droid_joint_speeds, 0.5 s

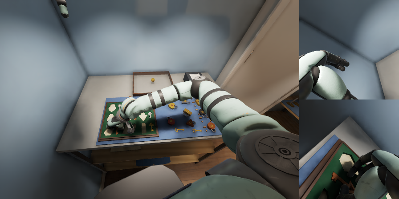R joints 70 39 -84 106 67 -48 37, 408 19 19, 0 0 -100, 39 92 0, 10, tips 14 23 90, 16 54 91, 5 37 58. L joints 150 42 -102 83 133 -100 100, 479 27 515, 13 15 -98, -98 -10 -15, 81, tips 13 10 103, 18 -89 104, 3 -90 105. Torso joints 288. Base. Head -22 45. Camera 110 -31 563, 60 -27 -76, -38 -93 3

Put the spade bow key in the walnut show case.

[0.00, 0.00, 0.00, 0.00, 0.00, 0.00, 0.00, 0.94, 0.000, 0.010, -0.003, 0.000, -0.011, -0.003, 0.000, -0.001, -0.002, 0.00, 0.00, 0.00, 0.00, 0.00, 0.00, 0.00, 0.00, 0.000, 0.000, 0.000, 0.000, 0.000, 0.000, 0.000, 0.000, 0.000, 0.000, 0.000, 0.000, 0.000, 0.00, 0.00]
